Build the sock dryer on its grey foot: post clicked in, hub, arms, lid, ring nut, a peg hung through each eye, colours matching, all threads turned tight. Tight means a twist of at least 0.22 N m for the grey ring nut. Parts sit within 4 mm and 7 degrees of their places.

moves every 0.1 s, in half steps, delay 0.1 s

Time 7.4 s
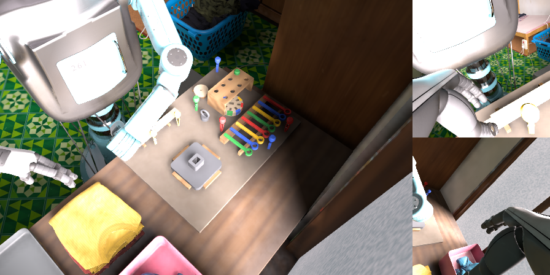C559 R417660322534594496593466489096t515488623i521606624m504606625e312644340 L442730392523594525574500432040t515481624i521426626m504425625e480671419

L508538512
L506526508t500496500i500504500m500502501
L502514503t500494500i500506500m500504501
Lt500494500i500507500m500505500
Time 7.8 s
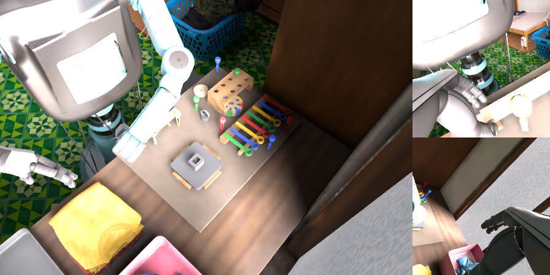C559 R417660322534594496593466489096t515488623i521606624m504606625e312644340 L443738394523594524574499432039t515480624i521427626m504426625e480675422

Lt500495500i500507500m500506500
Lt500496500i500507500m500506500
Lt500496500i500507500m500506500
Lt501500500i500503500m500506500
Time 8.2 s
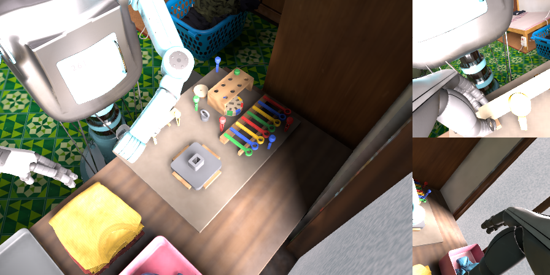C559 R417659322534594496593466489096t515488623i521606624m504606625e312644340 L443739394523594524574499432024t515473625i521436626m504433626e480675422

Li500501499m500506500
Lm500506500
Lt500490498i500508498m500502499
Lt501482496i499512497m500503498
